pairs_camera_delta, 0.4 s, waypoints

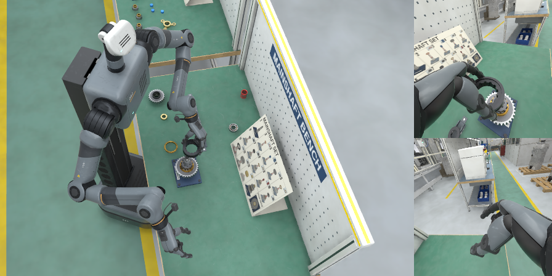R -75 402 1511, 62 33 71, -1 91 -41, 48, tips 17 2 124, 28 90 125, 6 44 75, -13 40 66. L -69 43 1928, -31 75 58, -87 -47 14, 56, tips 16 4 124, 28 -92 126, 6 -45 64, -14 -43 56. Base. Camera 1922, 6 -48 -87

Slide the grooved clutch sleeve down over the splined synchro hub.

R: position x=-1 y=+0 z=+0 grip=+1 thumb thumb_x=+0 thumb_y=+0 thumb_z=+0 index index_x=+0 index_y=+0 index_z=+0 middle middle_x=+0 middle_y=+0 middle_z=+0 ring ring_x=+0 ring_y=+0 ring_z=+0 | L: position x=-20 y=+28 z=-11 grip=-14 thumb thumb_x=+5 thumb_y=-37 thumb_z=+1 index index_x=-3 index_y=+38 index_z=-5 middle middle_x=+0 middle_y=+0 middle_z=+0 ring ring_x=+0 ring_y=+1 ring_z=+0 | base forward=+0 left=+0 turn_left=+0.0
